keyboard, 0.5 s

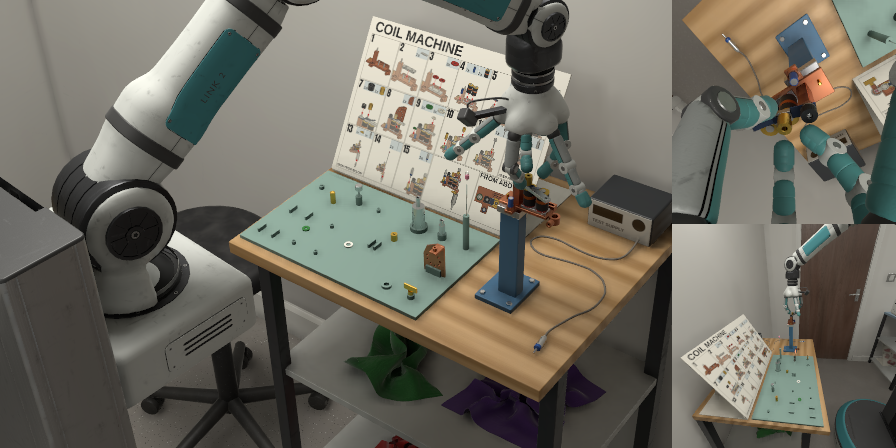R 227 914 1350, 0 100 0, 61 0 79, 28, tips 0 -22 147, 113 -37 129, 13 17 146, -13 18 146, -109 -35 132. Base. Camera 1162, -4 59 81, 100 6 0

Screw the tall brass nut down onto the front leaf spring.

> x16 thumb 0 9 -1 middle -4 -6 0 ring 5 -7 0
